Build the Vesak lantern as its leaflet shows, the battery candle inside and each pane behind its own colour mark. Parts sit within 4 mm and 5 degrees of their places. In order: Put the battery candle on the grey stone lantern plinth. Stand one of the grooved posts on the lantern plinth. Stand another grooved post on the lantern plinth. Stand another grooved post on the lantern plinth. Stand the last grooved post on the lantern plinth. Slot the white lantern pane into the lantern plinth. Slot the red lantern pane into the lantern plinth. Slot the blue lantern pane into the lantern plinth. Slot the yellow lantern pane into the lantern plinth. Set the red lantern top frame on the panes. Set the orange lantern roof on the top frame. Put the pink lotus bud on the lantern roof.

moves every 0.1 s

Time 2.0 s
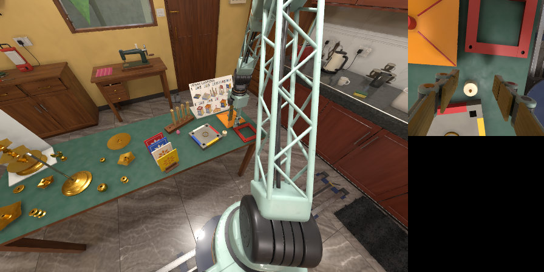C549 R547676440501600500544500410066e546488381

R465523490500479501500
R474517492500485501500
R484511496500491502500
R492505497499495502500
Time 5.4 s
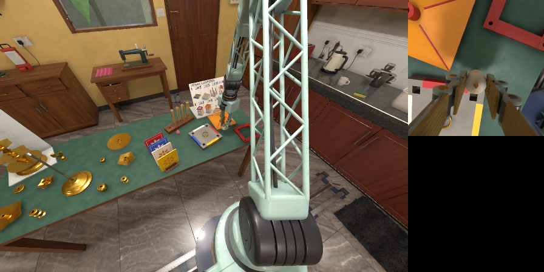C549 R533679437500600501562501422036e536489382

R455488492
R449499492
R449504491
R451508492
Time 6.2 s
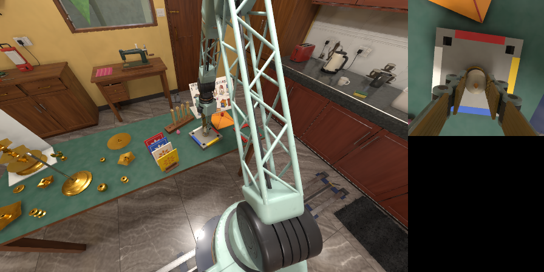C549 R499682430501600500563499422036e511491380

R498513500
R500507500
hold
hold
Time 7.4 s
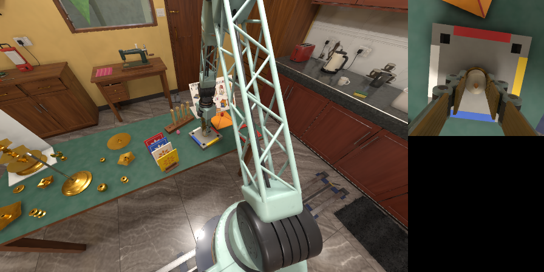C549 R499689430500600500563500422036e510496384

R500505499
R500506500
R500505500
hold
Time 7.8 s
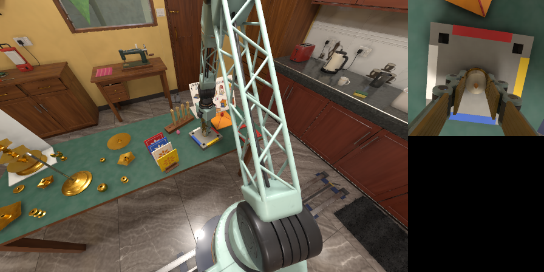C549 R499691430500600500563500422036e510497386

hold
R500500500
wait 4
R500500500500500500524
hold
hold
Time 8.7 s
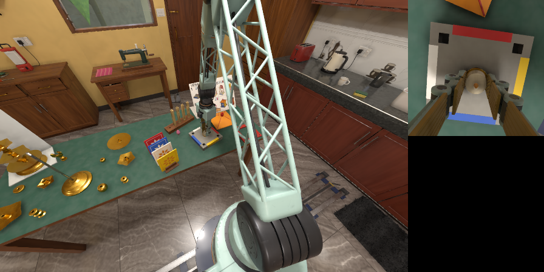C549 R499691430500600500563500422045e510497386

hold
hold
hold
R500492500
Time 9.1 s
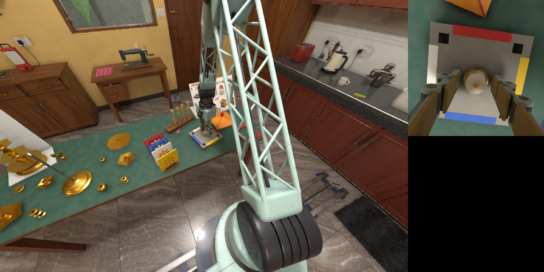C549 R499691430500600500563500422060e510497386

R500483500
R500468500
R499458502500500500484
R495451506
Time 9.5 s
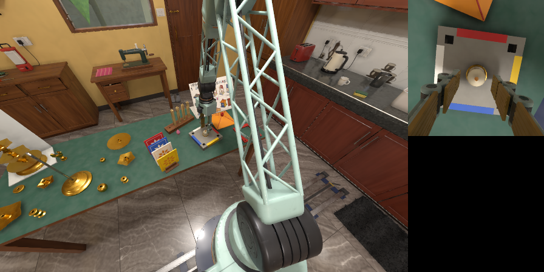C549 R499678430500600501563501422060e512488378

R491452513
R486457521499499500500
R481463528499498500500
R476470535499498500500
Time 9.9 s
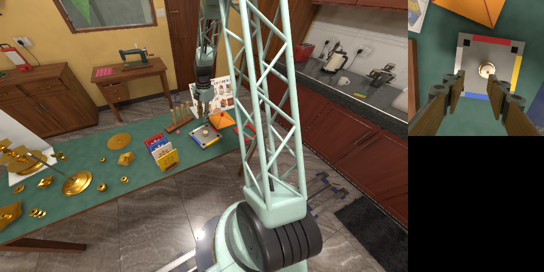C549 R493659438500600501564501423044e512480369

R473476539499498500500
R472482542500498500500
R471487543501498500500
R471490544501498500500
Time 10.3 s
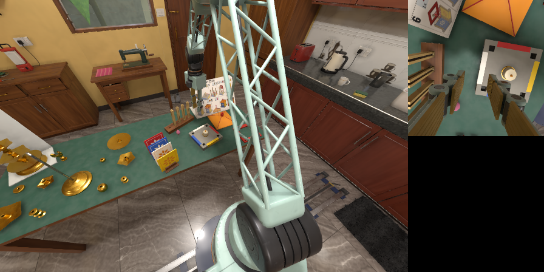C549 R481650455501600499566499425044e506485373

R471491544501498501500
R470493544501498501500
R471495543502498501500
R473499539502498501500
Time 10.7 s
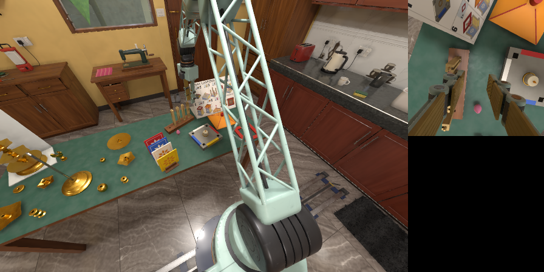C549 R468646474501600498568498427044e500497382

R478504533
R486508522502499501500
R493509511
R497506504
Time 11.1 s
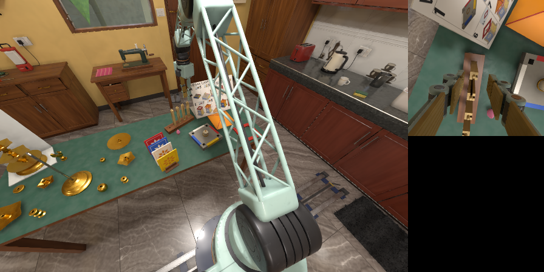C549 R462648483501600498570498428044e496506388

hold
hold
hold
R500506499
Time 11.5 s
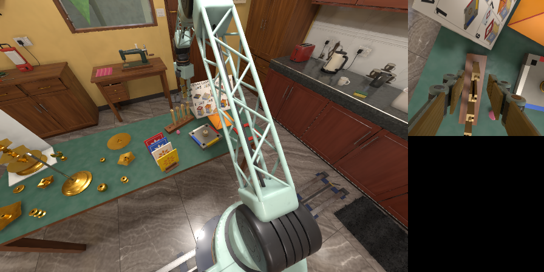C549 R461649484500600500570500428044e496505388

R499513498
R499523499
R499530499
R500529500
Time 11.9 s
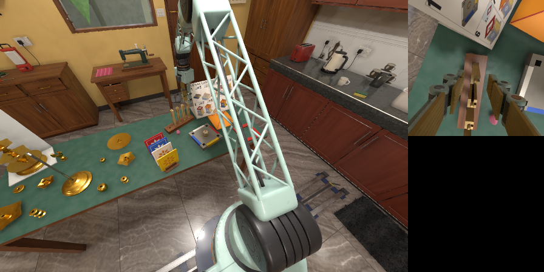C549 R461658483500600499569499428044e495509390

R500523500
R500516500
R500511500
hold
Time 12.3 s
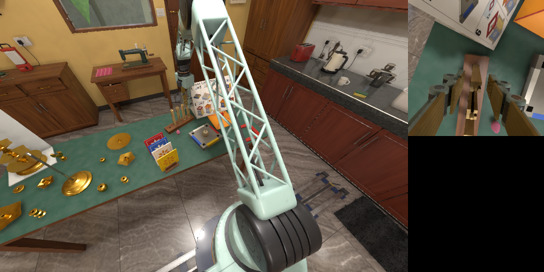C549 R461666483500600500569499428044e494513393

R500502500
hold
R500500500501500500460
R500500500501500500460
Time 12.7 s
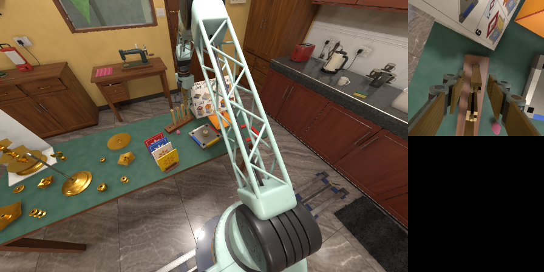C549 R461666483500600500569500428044e494513393

R500499500500500500460
R500500500500500500461
R500500500
hold
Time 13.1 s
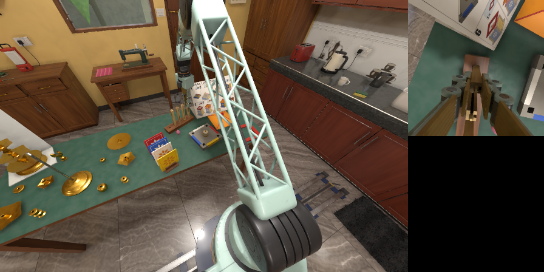C549 R461666483500600501569500428017e494513393

hold
hold
R500493500
R500485500
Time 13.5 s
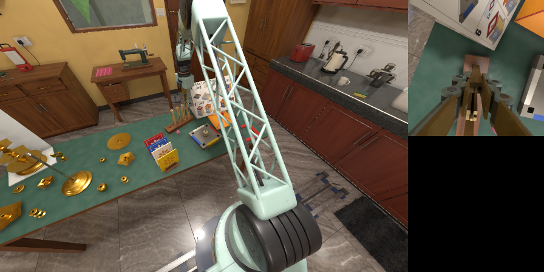C549 R461665483500600501569500428017e494512392

R500476500
R501474499
R510477492
R521483485499501500500
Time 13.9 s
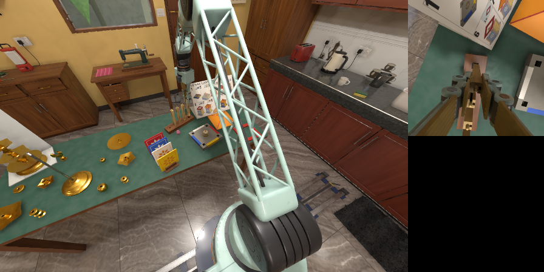C549 R463655482500600501570501428017e496505388

R532487478499502501500
R539491472499503500500
R542493469498503500500
R542494469498503499500
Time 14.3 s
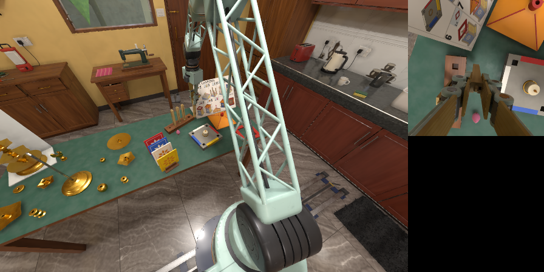C549 R478651471499600502567502426017e506493381

R542494470498503499500
R541494471498503498500
R537497473498502498500
R531502477498502499500
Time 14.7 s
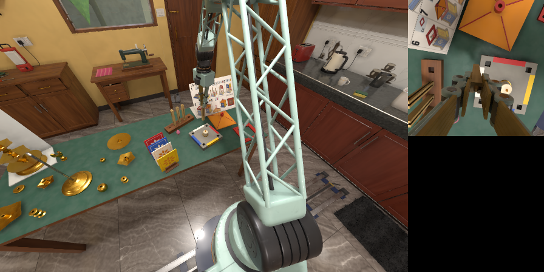C549 R496649458499600502564502423017e516483373

R520509486
R510516493
R503517499
R500512500
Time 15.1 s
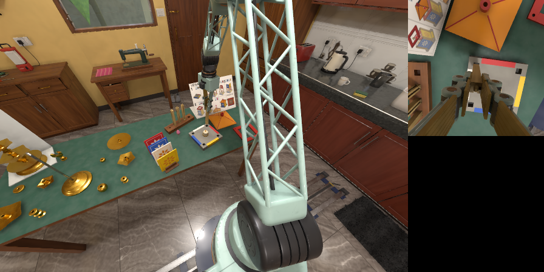C549 R502654454499600500563501422017e518484374

R499505500
hold
hold
hold
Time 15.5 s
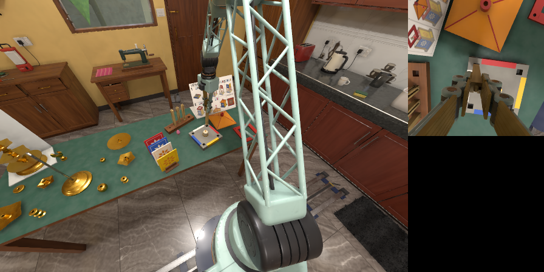C549 R501656454499600500563501422017e518485375

R501501500
R501503499
R500505499
R500506499
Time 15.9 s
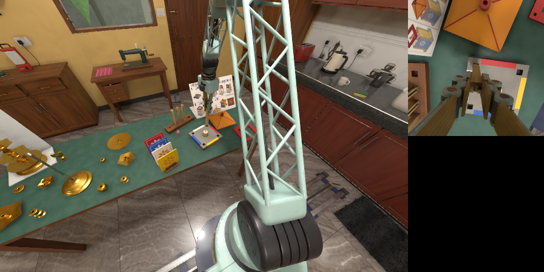C549 R502657454499600500563501422017e518485376

R500506500
R500506500
R500506500
R500506500
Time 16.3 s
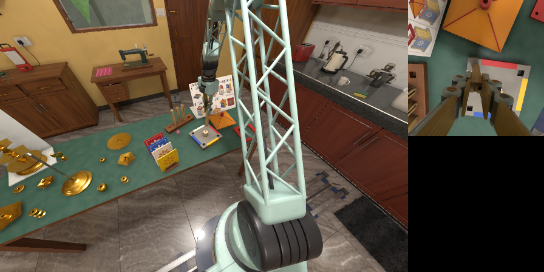C549 R502660454499600500563501422017e518486377

R500505500
R500505500
R500505500
R500506500
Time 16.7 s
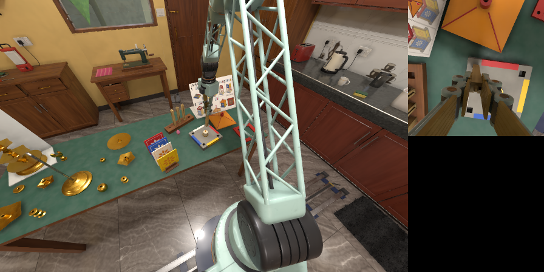C549 R502662454499600500563501422017e517488378

R500505500
R500505500
R500506500
R500506500
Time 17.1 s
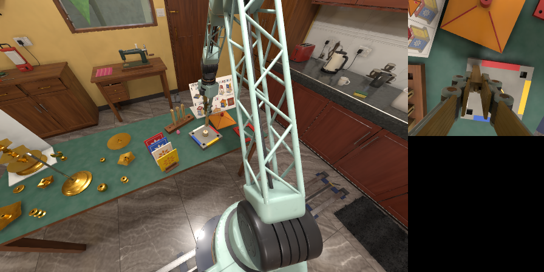C549 R502665454499600500563501422017e517489380

R500505500
hold
hold
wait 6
R500500500500501500523
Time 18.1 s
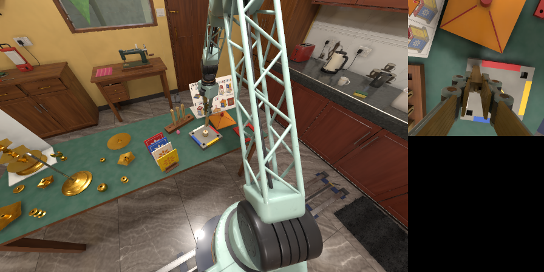C549 R502666454499600500563501422017e517490380

hold
hold
hold
hold
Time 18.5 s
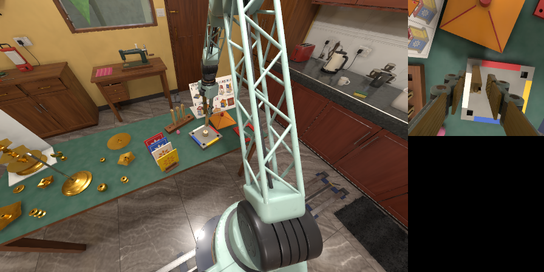C549 R502666454499600500562501422040e517490380

hold
hold
hold
R500492500
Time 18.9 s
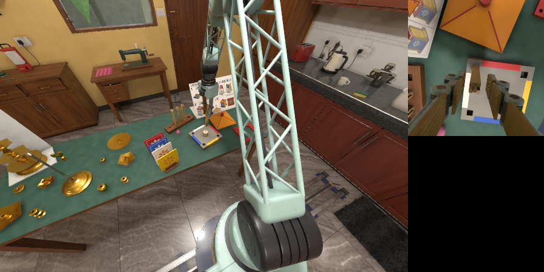C549 R502665454499600500562501422040e517490380

R500482500
R500467499
R499458500500500500504
R496458501
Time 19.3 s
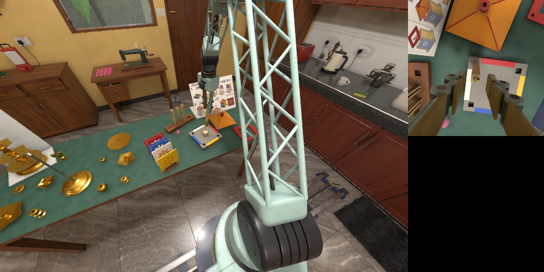C549 R501650454499600501562502422040e518483374

R490466503499499499500
R475481506499498499500
R459492509499498500500
R450503511499498500500
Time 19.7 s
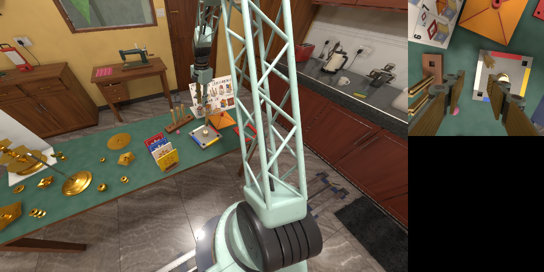C549 R489643457500600500564500423044e514480370

R448507511499497500500
R447508511500497500500
R446508512500497501500
R447508511501497501500
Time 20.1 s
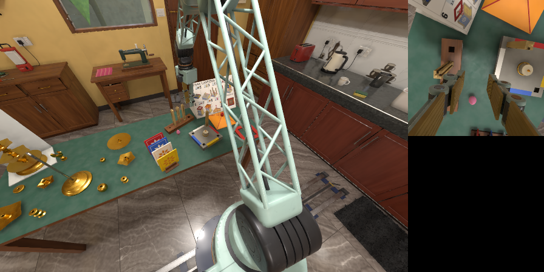C549 R466646461501600499567498426044e500488374

R448507511
R452507510501498501500
R459506509
R471505506501498502500
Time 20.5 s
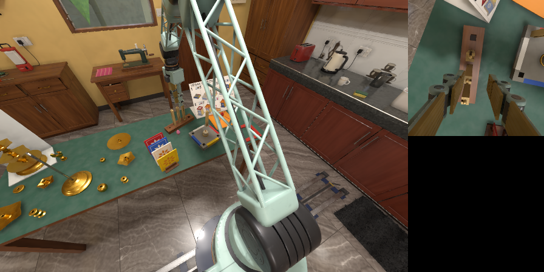C549 R446648465502600499569498428044e488497377

R483503504
R493501502
hold
R500499500
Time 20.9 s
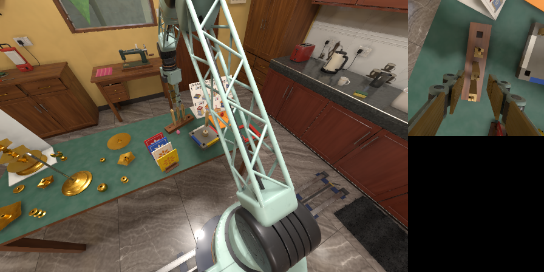C549 R443649466501600500570500428044e485499378

hold
R500502500
R500506500
R500512500
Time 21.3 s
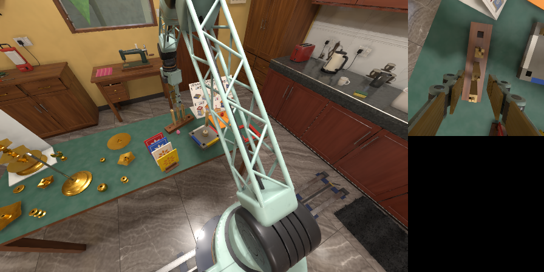C549 R443651466500600500570500428044e485499378

R500522500
R500529500
R500530500
R500524499
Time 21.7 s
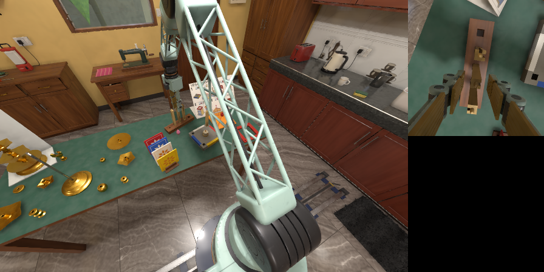C549 R443662466500600500570499428044e484504382

R500515500
R500511500
R500506500
hold
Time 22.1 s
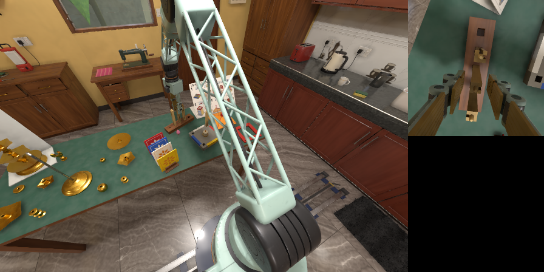C549 R443666466500600500570500428044e483507384

hold
R500499500500500500460
R500499500500500500460
R500500500500500500460
R500500500500500500462
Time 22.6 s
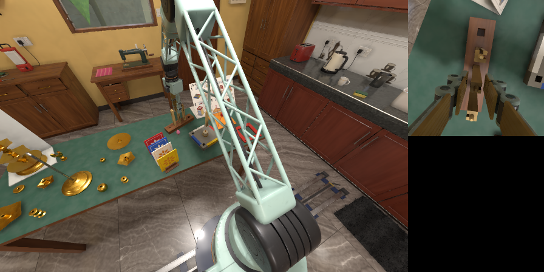C549 R443666466500600500570500428024e483507384

hold
hold
hold
hold
R500493500
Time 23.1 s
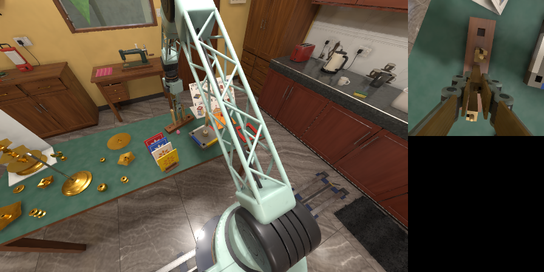C549 R443666466500600500570500428017e483507383

R500483500
R500471500
R501465499
R506462496499504500500
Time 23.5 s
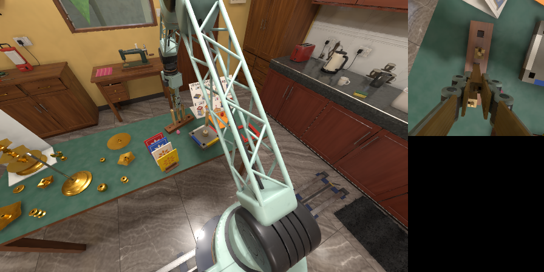C549 R443653466500600501569501428017e485501379

R514463493499509500500
R528473487499516500500
R540483480499523500500
R546491477499527500500
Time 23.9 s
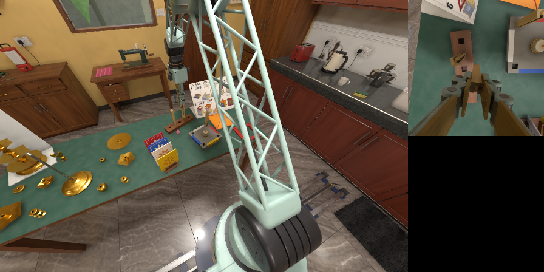C549 R457643459499600502546502411017e493489372

R548494476498528499500
R548496476498528499500
R548497476498528499500
R548497476498529498500
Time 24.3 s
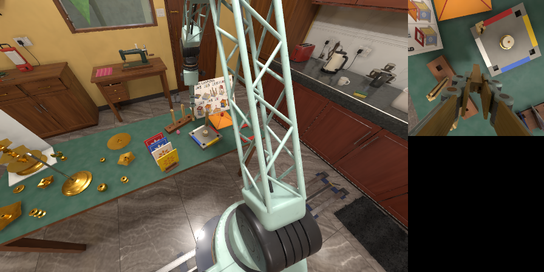C549 R478641449498600502505502400017e506479365

R548497476498529498500
R548496476498528498500
R548496476498528499500
R548497476498528499500
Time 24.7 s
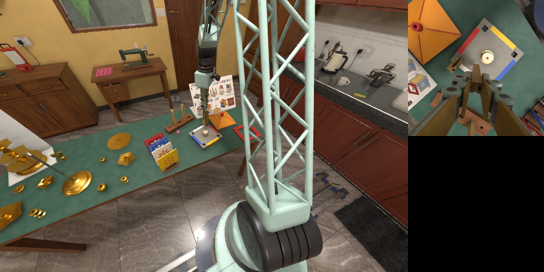C549 R499640439498600501462500407017e517471359

R548497476498528498500
R547500476498528498500
R545505478499527498500
R536515482499521498500
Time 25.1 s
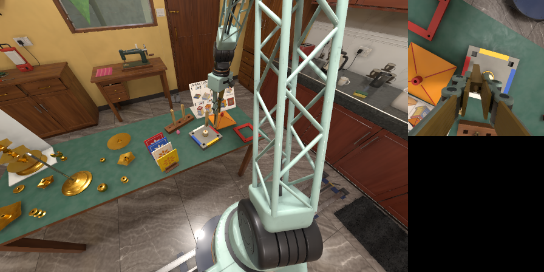C549 R519640429498600501428500430017e528466353

R524525488499514498500
R512532495499507498500
R504532499
R500523501500500499500
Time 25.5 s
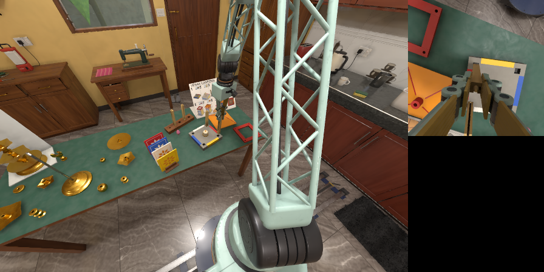C549 R523653427500600499422499437017e531470360

R499514500
R500505499
hold
hold
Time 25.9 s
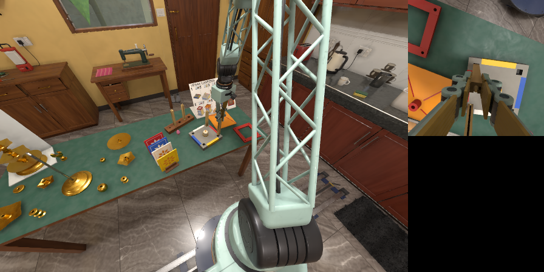C549 R523656427500600500422500437017e530472363

R500500500
R500501500
R499503500
R499505500
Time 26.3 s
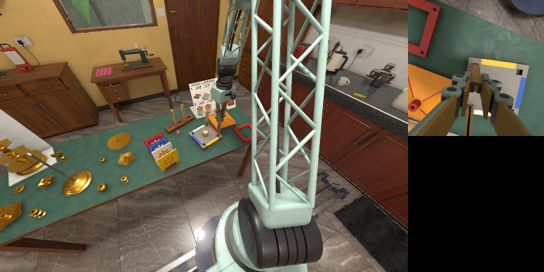C549 R523657427500600500422500437017e530473363

R499506501
R500505500
R500505500
R500505500
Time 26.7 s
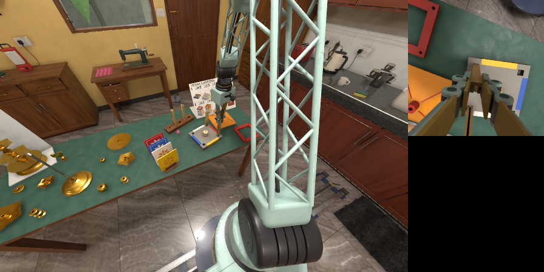C549 R523659427500600500422500437017e530474365

R500505500
R500506500
R500506500
R500506500
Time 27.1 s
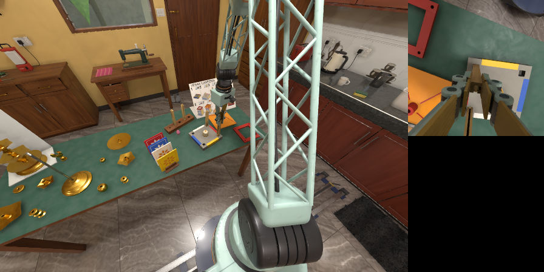C549 R523662427500600500422500437017e529475366

R500505500
R500505500
R500506500
R500506500
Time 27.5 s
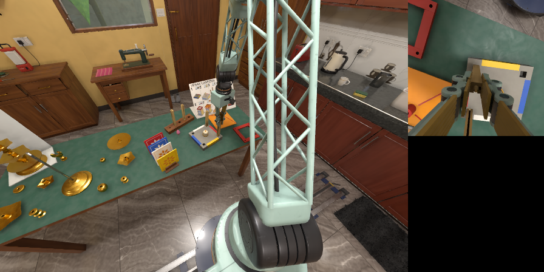C549 R523664427500600500422500437017e529477368

R500505500
R500505500
R500504500
hold
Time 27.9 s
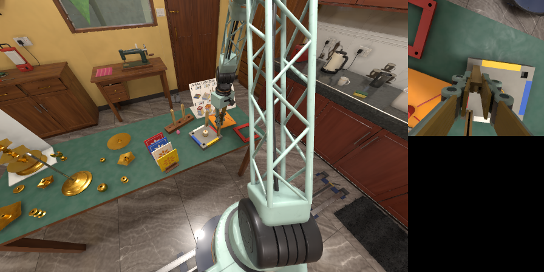C549 R523666427500600500422500437017e529478370

R500500500
hold
hold
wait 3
R500500500500500500523
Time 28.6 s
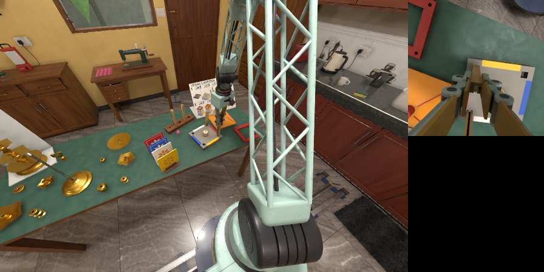C549 R523666427500600500422500437017e529478370

hold
hold
hold
hold
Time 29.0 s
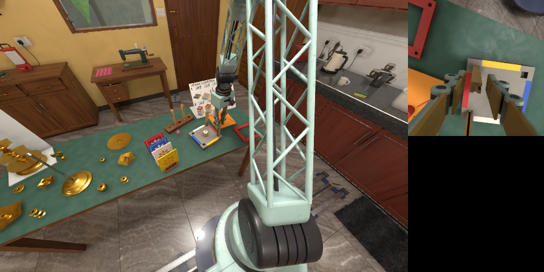C549 R523666427500600500422500437040e529478370

hold
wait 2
R500493500
R500483500
R500468500
